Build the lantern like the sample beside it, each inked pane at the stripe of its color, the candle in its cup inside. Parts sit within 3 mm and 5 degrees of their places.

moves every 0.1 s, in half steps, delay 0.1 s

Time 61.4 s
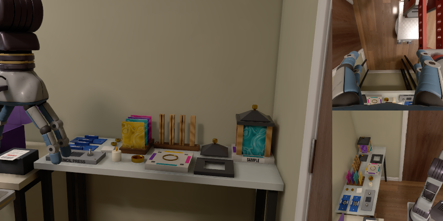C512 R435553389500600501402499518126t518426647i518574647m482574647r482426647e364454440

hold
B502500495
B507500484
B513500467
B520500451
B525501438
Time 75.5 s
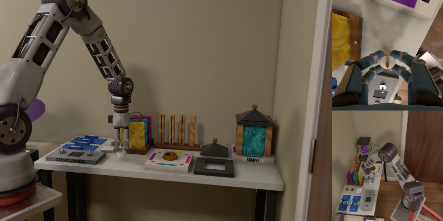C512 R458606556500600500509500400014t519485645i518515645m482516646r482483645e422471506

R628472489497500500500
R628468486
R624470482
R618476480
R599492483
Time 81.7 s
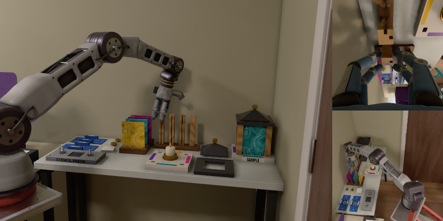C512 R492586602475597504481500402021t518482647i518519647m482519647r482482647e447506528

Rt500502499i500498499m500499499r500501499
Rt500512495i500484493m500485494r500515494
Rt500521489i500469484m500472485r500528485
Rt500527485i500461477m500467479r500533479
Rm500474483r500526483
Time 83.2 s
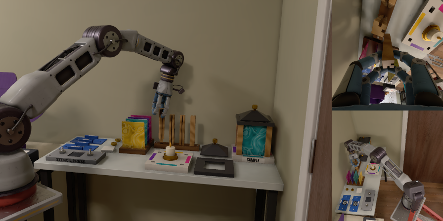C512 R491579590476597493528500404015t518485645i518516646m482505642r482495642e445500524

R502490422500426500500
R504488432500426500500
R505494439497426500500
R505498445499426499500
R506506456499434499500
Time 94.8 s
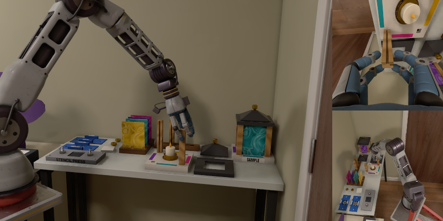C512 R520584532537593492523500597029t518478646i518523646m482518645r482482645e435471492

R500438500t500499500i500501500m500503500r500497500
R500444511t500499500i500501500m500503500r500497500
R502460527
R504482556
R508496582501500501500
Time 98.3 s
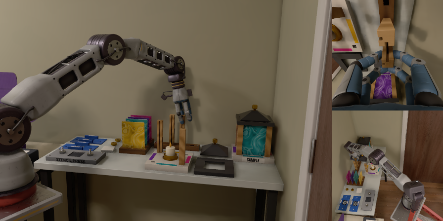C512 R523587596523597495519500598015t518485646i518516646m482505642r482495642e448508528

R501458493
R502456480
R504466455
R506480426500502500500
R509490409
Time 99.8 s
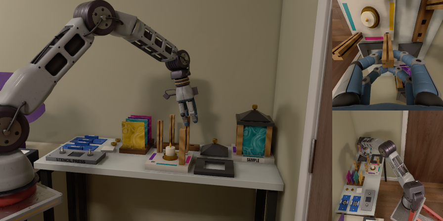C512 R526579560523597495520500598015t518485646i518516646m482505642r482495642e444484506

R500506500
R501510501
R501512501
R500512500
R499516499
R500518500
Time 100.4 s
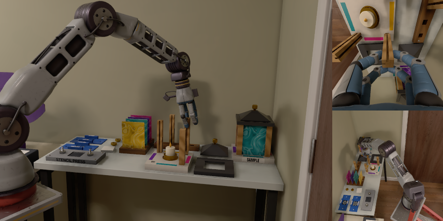C512 R526582560523597495520500598015t518485646i518516646m482505642r482495642e445485507

R500518500
R500516500
R500510500
R500504500
hold
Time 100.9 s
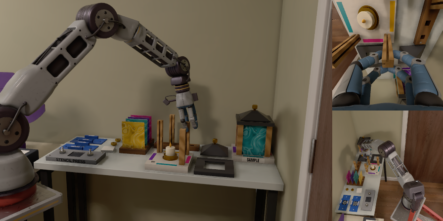C512 R526586560523597495520500598015t518485646i518516646m482505642r482495642e446486507

hold
Rt500514494i500478491m500486493r500514493
Rt501500500i500499500m500499500r500501500
R500498500t500499500i500501500m500501500r500499500
hold
R500500500t500500499m500500499r500500499
Ri500500499
Rt500496499i500504499m500504500r500496500
Rt500495500i500505500m500510502r500490502
Ri500504500m500511503r500489503
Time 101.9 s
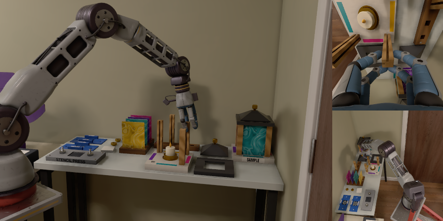C512 R526586560523597495520500598022t519482646i518519646m482508643r482492642e446486507

R500490500t500499501i500500501m500509503r500491503
R500474500m500506502r500494502
R500452500
R500438500r500498501
R496438510t500499500i500501500m500503501r500497501
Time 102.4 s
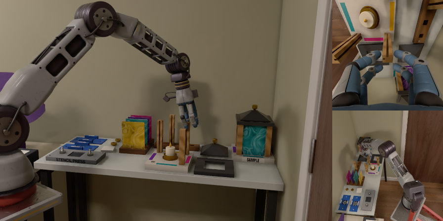C512 R526581560523597495520500598027t519478647i518522647m482520646r482480646e444484506

R491454527
R479474554m500502500r500498500
R468492583
R462502599500498500500
R462506604
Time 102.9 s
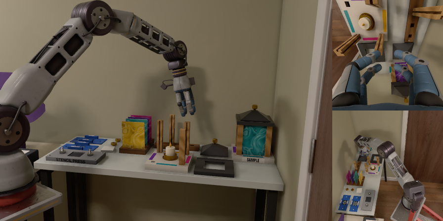C512 R522571570523597495520500598029t519477647i518523647m482523647r482477647e442485510

R462504602500498500500
R462506599
R466508580500498500500
R476518554
R488520527
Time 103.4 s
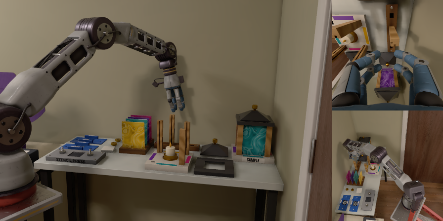C512 R513572595523597495519501598029t519477647i518523647m482523646r482477647e440496525

hold
R501502501
hold
hold
R500512500
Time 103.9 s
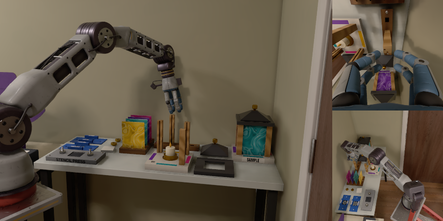C512 R512575598523597495519500598029t519477647i518523647m482523646r482477647e440498527

R500526500
R500542500500500503500
R500548500t500502500i500497500m500499500r500502500
R500546500t500505500i500494500m500495500r500505500
R497534500t500508500m500492500r500509500
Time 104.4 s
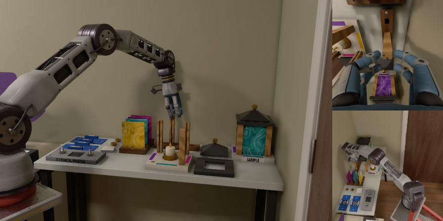C512 R512582598522597495519500598028t519478647i518522647m482523646r482477647e441500528

R500518500t500505500i500494500m500490500r500505500
R500508500t499500500i500499500m500495500r500505500
Rt500501500i500497499m500499500r500501500
R500502500t500512495i500483493m500487494r500515494
Rt500523490i500469485m500473486r500528485
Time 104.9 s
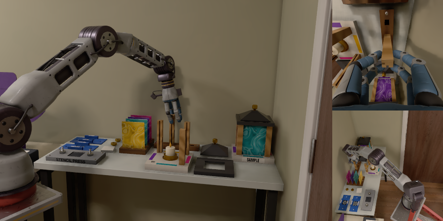C512 R511587598522597495519500598020t518482647i518518647m482514647r482485647e442501529

Rt500529485i500461477m500467479r500534478
Rm500474483r500527483
R500490500i500461477m500474483
R500472500m500475484r500526484
R491456497500496500500t500526486i500462478r500525484
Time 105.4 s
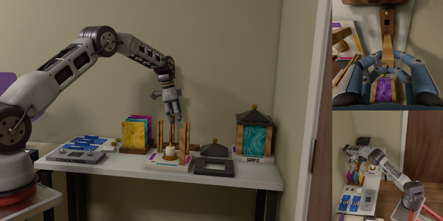C512 R511586598522597495519501598015t518485646i518516646m482505642r482495642e442501528

R479452491500488500500i500463479m500476485r500525485
R453458477500478500500
R425468460500470500500t500525487r500524485
R412474436500460500500
R415478412500450500500i500464480m500477486
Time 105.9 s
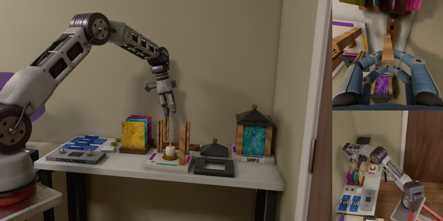C512 R503576594523597499505500600015t518485646i518517646m482505642r482495643e434489522

R432482394500442500500
R446486386499436501500r500524486
R464492386499432501500
R481500394499428501500
R497508404499426501500
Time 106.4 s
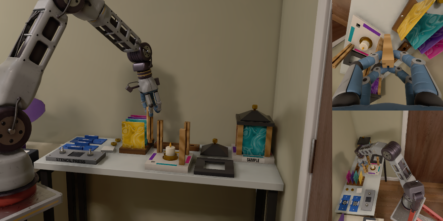C512 R486572569521597511455500589015t518485646i518517646m482505642r482495643e420467498

R509512415497426500500
R515516423497428500500
R518522432497428500500t501524488i499465481r500523486
R517526444499434501500
R510526463500446500500
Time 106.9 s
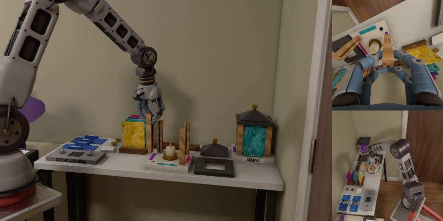C512 R488576548510597521411499546015t518485646i518517646m482505642r482495643e420463485

R504520482500464500500
R501510493499482499500i499465481m500478487
hold
hold
hold
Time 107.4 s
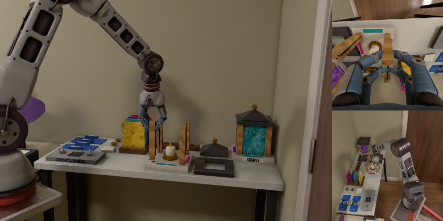C512 R489579543504597523402500519015t519485646i518517646m482505643r482495643e423463484

R501504501500498500500
R503510503500496500500
R503512503
R500512500
R500514500
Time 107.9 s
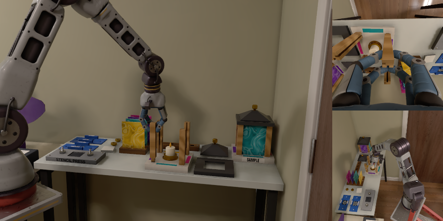C512 R489581544504597523402500518015t519485646i518517646m482505643r482495643e425464485

R500520500
R500520500
R500516500
R500508500
R500504500
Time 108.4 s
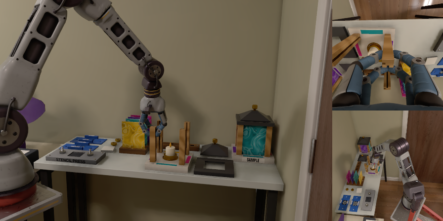C512 R489586543504597523402500518015t519485646i518517646m482505643r482495643e426465486

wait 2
R500500500t500512495i500481493m500488494r500512494
R500498500t500500501i500499500m500499500r500501500
Rt500499500i500501500m500501500r500499500
hold
Rt500500499i500500499m500500499r500500499
Rt500499499i500500499m500500499r500500499
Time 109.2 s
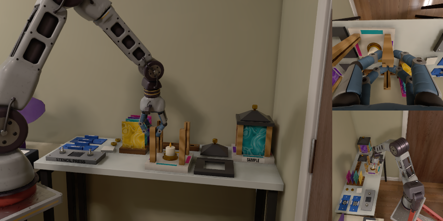C512 R489585543504597523402500518020t519483647i518519647m482508643r482493643e426465486

Rt500496499i500504499m500504500r500495500
Rt500494500i500505500m500510502r500489502
Rt500496500i500503500m500511503r500488503
R500498500t499499501i500500501m500509503r500491503
R500482500r500495502
R500462500i500499500m500503501r500497501
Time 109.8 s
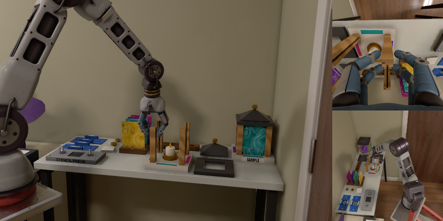C512 R489585543504597523402500518029t519478646i518523646m482518646r482482646e426465486

R500444500
R501440501500502500500t500502500i500498500m500499500r500501500
R496450507497516500500t500505500i500495500m500496500r500505500
R492468517496534502500t500506500i500495500
R479488546492552503500t500505500i500494500m500496500r500505500
